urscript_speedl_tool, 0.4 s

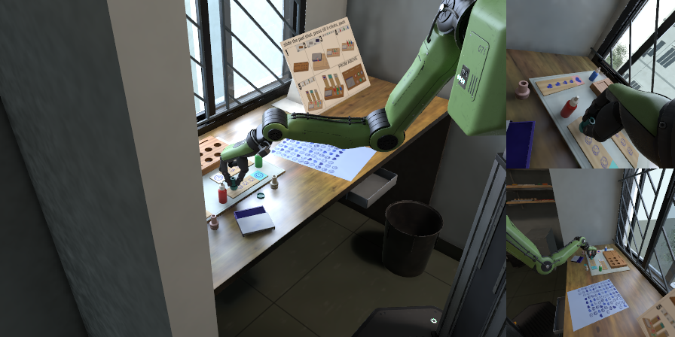R -69 751 1038, -6 100 0, -95 -6 30, 4, tips 14 35 124, 25 55 126, 6 55 125, -10 43 56. Base. Camera 1552, -1 57 82, 100 2 0

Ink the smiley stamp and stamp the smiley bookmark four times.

speedl(in_tool([-0.002, 0.001, 0.026, 0.00, 0.00, 0.00]), a=5)
rq_move(255)
set_thumb([0.000, -0.003, 0.000])
set_index([0.002, 0.004, 0.000])
set_middle([0.000, 0.003, 0.001])
set_ring([0.000, 0.000, 0.000])
set_base([0.000, 0.000, 0.000])
